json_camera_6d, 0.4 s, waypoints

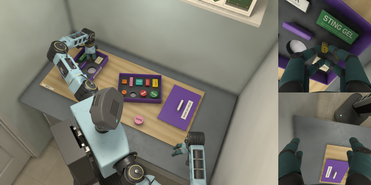R 241 318 1399, -3 52 86, -96 -25 11, 112, tips 19 -66 131, 19 66 131, -19 66 131, -19 -66 131. L -318 -238 1866, -2 52 85, -3 -85 52, 12, tips 19 14 130, 19 -14 131, -19 -6 128, -19 7 128. Base. Camera 1555, 3 -51 -86
{"right": {"position": [0.241, 0.318, 1.399], "rotation": [-0.271, 0.820, -0.504, -0.962, -0.250, 0.111], "gripper": 0.112, "thumb": [0.019, -0.066, 0.131], "index": [0.019, 0.066, 0.131], "middle": [-0.019, 0.066, 0.131], "ring": [-0.019, -0.066, 0.131]}, "left": {"position": [-0.318, -0.238, 1.866], "rotation": [-0.999, 0.011, -0.033, -0.026, -0.854, 0.519], "gripper": 0.012, "thumb": [0.019, 0.014, 0.130], "index": [0.019, -0.014, 0.131], "middle": [-0.019, -0.006, 0.128], "ring": [-0.019, 0.007, 0.128]}, "base": [0.000, 0.000, 0.000]}

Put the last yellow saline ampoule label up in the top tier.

{"right": {"position": [0.241, 0.318, 1.399], "rotation": [-0.271, 0.820, -0.504, -0.962, -0.250, 0.111], "gripper": 0.112, "thumb": [0.019, -0.066, 0.131], "index": [0.019, 0.066, 0.131], "middle": [-0.019, 0.066, 0.131], "ring": [-0.019, -0.066, 0.131]}, "left": {"position": [-0.318, -0.236, 1.868], "rotation": [-0.999, 0.010, -0.034, -0.026, -0.855, 0.518], "gripper": 0.000, "thumb": [0.019, 0.007, 0.127], "index": [0.019, -0.002, 0.126], "middle": [-0.019, -0.003, 0.126], "ring": [-0.019, 0.003, 0.126]}, "base": [0.000, 0.000, 0.000]}
